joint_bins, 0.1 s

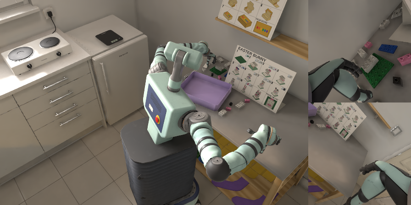R joints 105 134 -93 132 114 -58 26, 379 -419 212, 0 0 -100, 99 17 0, 81, tips 13 -10 103, 18 89 104, 3 90 105. L joints 53 76 -41 83 81 -64 52, 614 452 66, -1 -1 -100, -98 -20 1, 46, tips 13 -10 105, 18 -68 106, 3 -69 105. Torso joints 178. Base. Camera -395 -934 1298, 25 67 -70, 92 -40 -5

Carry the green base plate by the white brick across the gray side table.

128 128 128 128 128 128 128 255 128 128 128 128 128 128 128 128 128 138 113 125 109 122 126 126 146 128 128 128 128 128 128 128 128 128 128 128 128 128
